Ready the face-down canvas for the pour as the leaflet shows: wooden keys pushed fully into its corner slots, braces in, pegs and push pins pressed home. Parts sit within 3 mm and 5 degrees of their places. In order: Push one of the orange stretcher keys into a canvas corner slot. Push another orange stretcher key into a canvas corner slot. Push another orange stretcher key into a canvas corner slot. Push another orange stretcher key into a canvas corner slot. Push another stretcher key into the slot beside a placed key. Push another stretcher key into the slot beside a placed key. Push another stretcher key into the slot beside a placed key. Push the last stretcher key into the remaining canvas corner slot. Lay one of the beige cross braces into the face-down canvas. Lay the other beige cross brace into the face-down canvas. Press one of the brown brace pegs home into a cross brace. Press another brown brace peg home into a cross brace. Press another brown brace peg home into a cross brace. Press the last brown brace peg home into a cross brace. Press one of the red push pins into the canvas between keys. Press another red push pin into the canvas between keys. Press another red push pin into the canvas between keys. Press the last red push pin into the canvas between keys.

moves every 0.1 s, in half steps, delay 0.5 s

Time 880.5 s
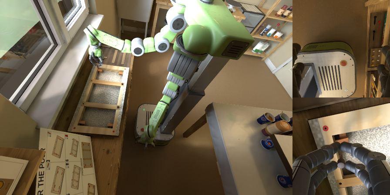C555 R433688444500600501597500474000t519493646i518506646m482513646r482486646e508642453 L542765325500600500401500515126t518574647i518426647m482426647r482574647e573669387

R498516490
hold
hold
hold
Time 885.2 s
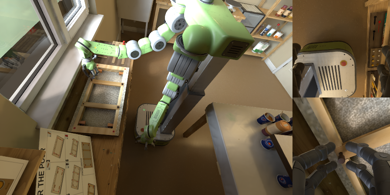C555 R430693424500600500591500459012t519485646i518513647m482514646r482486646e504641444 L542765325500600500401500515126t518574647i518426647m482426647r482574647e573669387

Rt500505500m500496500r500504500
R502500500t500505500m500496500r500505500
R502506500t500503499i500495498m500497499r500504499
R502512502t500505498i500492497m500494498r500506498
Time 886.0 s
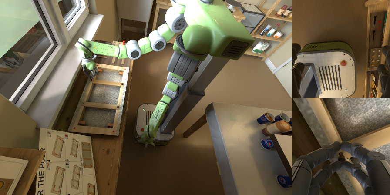C555 R430694424500600500591500459000t519493647i518506647m482507647r482494646e504641444 L542765325500600500401500515126t518574647i518426647m482426647r482574647e573669387

R504516502
R504518502i500494497r500505498
R504522502t500504498
R504522502
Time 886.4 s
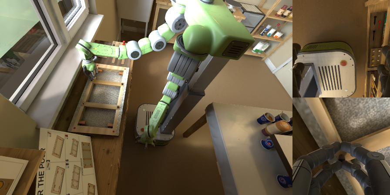C555 R430696424500600500591500459000t519493647i518506647m482506646r482494646e504642444 L542765325500600500401500515126t518574647i518426647m482426647r482574647e573669387

R504516502m500496498r500504498
hold
Rt500503498
Ri500495498m500496499
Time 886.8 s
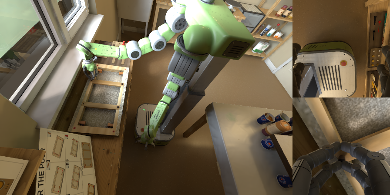C555 R430698424500600500591500459000t519493647i518506647m482506646r482494646e504642444 L542765325500600500401500515126t518574647i518426647m482426647r482574647e573669387

R504508502
R506494510t500499499i500500499m500501500r500499500
R511478526502502500500t500492500i500509500m500508501r500491501
R514472556500506500500t500487500i500515500m500513501r500487501
R520478581500508500500r500488501
R525486597500508500500i500508500
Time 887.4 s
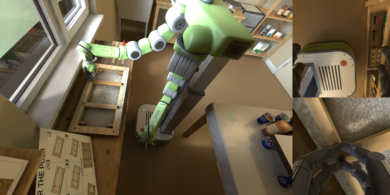C555 R430698424500600500591500459000t519493647i518505647m482507645r482494645e504642444 L542765325500600500401500515126t518574647i518426647m482426647r482574647e573669387

R525490603500510500500t500499500r500497500
R525492605502510498500
R525492607502510498500
R525492607500510498500
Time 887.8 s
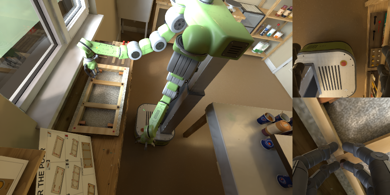C555 R432694435500600500590500456020t519481646i518517647m482517647r482483647e507645450 L542765325500600500401500515126t518574647i518426647m482426647r482574647e573669387

R525494605500512500500t500501500i500499500m500499500r500501500
R525496605502512500500
R525496603502510498500
R525496603502510498500
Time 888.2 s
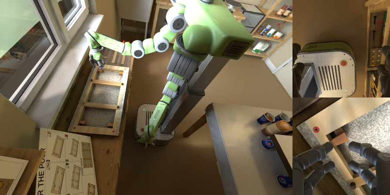C555 R438692458499600500586500449024t519480646i518520647m482520647r482480647e513648459 L542765325500600500401500515126t518574647i518426647m482426647r482574647e573669387

R525498605502510500500
R525500603500510500500
R525500603500510500500
R525500603502510500500
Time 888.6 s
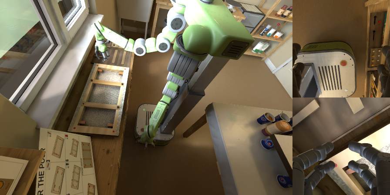C555 R442691478500600500582500443022t519481646i518519647m482519647r482481647e517648469 L542765325500600500401500515126t518574647i518426647m482426647r482574647e573669387

R525502601502510500500
R525502601502510500500
R525502601502510500500
R523504597502510500500
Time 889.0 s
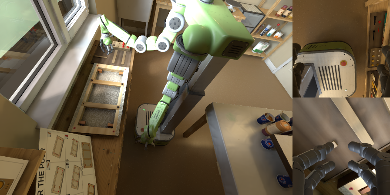C555 R448691504500600499577500436022t519481646i518519647m482519647r482481647e518648478 L542765325500600500401500515126t518574647i518426647m482426647r482574647e573669387

R521504587502510500500
R516502562
R511500532502504502500
R506498512
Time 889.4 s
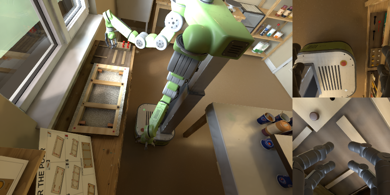C555 R453692527500600500572500430022t519481646i518519647m482519647r482481647e518645488 L542765325500600500401500515126t518574647i518426647m482426647r482574647e573669387

hold
hold
hold
hold
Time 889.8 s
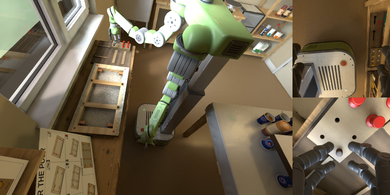C555 R456693540500600500569499427022t519481646i518519647m482519647r482481647e518643496 L542765325500600500401500515126t518574647i518426647m482426647r482574647e573669387

hold
R502498496
hold
R502498496
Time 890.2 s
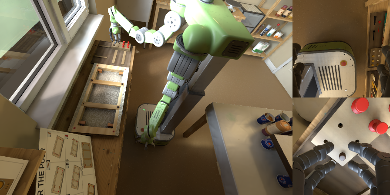C555 R457693542500600500568500427022t519481646i518519647m482519647r482481647e518643496 L542765325500600500401500515126t518574647i518426647m482426647r482574647e573669387

hold
hold
hold
R502512498
R504524498498500500500
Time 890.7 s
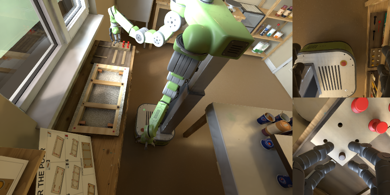C555 R457693541500600500568500427022t519481646i518519647m482519647r482481647e518643495 L542765325500600500401500515126t518574647i518426647m482426647r482574647e573669387

R504528498
R502528498
R500516498
hold
R502498498
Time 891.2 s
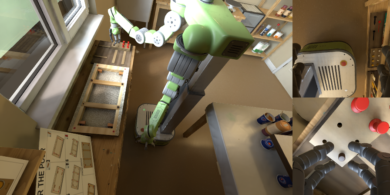C555 R457696541500600500568500427022t519481646i518519647m482519647r482481647e518644495 L542765325500600500401500515126t518574647i518426647m482426647r482574647e573669387

Rt500502500i500497500m500497500r500503500
Rt500505500i500495500m500495500r500505500
Ri500495500m500495500r500505500
Rt500505500i500495500m500494500r500505500
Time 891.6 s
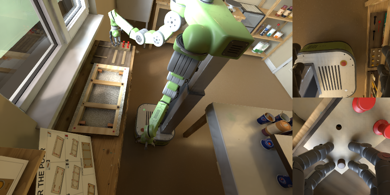C555 R457700541500600499568500427022t519481646i518519647m482519647r482481647e518645495 L542765325500600500401500515126t518574647i518426647m482426647r482574647e573669387

Rt500505500i500495500m500494500r500505500
Rt500505500i500495500m500499500r500501500
Rt500505500i500495500m500500499r500500499
Rt500505500i500495500r500500499
Rt500505500i500495500
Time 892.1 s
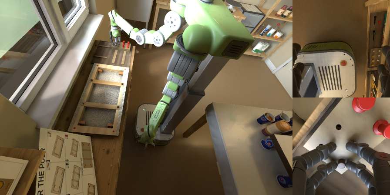C555 R457700541500600499568500427012t519486646i518514647m482514647r482486647e518645495 L542765325500600500401500515126t518574647i518426647m482426647r482574647e573669387

Rt500501499i500497498m500494498r500506498
Rt500504497i500491495m500488496r500512496
Rt500501498i500496497m500493498r500506498
hold
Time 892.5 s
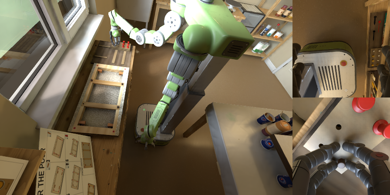C555 R457700541500600499568500427000t519493646i518508647m482514647r482485647e518645495 L542765325500600500401500515126t518574647i518426647m482426647r482574647e573669387

hold
hold
R502480498i500497499
R502462498
R502456498
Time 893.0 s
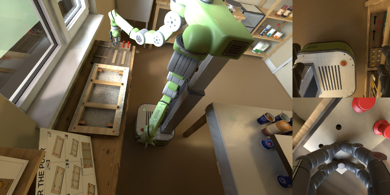C555 R457700541500600499568500427000t519493646i518506645m482513647r482486646e518645495 L542765325500600500401500515126t518574647i518426647m482426647r482574647e573669387

R502460498
R502476498
R502492498
hold
hold
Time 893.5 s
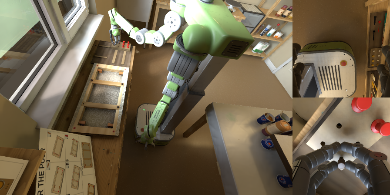C555 R457694541500600500568500427000t519493646i518506646m482513647r482486646e518644495 L542765325500600500401500515126t518574647i518426647m482426647r482574647e573669387

B500504500
B500515500
R502496496 B500530500
B500543501
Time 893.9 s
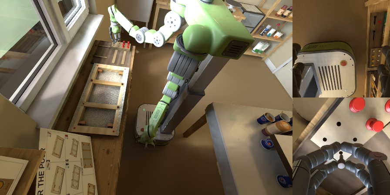C555 R457691541500600500568500427000t519493646i518506646m482513647r482486646e518642496 L542765325500600500401500515126t518574647i518426647m482426647r482574647e573669387

B500552501
B499555501
B499550501
B500540501
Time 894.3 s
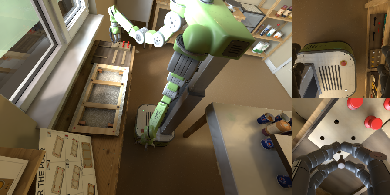C555 R457692536500600499568499427000t519493646i518506646m482513647r482486646e518642489 L541765320500600499401500515126t518574647i518426647m482426647r482574647e572669380

B500526500
B500511500
hold
hold
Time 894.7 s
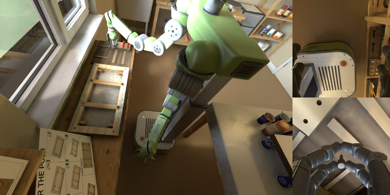C555 R455690510500600500568500427000t519493646i518506646m482513647r482486646e517642466 L541766295500600500401500515126t518574647i518426647m482426647r482574647e572669357

hold
hold
hold
hold
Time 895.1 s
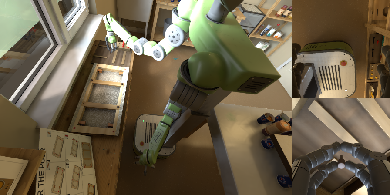C555 R455691504500600499568500427000t519493646i518506646m482513647r482486646e516642460 L541765289500600500401500515126t518574647i518426647m482426647r482574647e572669351

hold
hold
hold
hold
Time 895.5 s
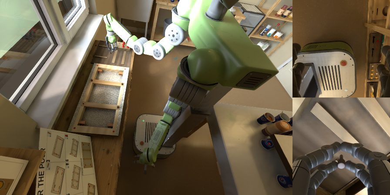C555 R455691504500600500568500427000t519493646i518506646m482513647r482486646e516642459 L541765289500600500401500515126t518574647i518426647m482426647r482574647e571669351

hold
R500496486
R497496472
R490496444
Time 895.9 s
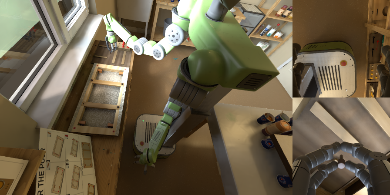C555 R455691504500600499568500427000t519493646i518506646m482513647r482486646e516642459 L541765289500600500401500515126t518574647i518426647m482426647r482574647e571669351

R485494416
R481492399
R481492393
R481494393
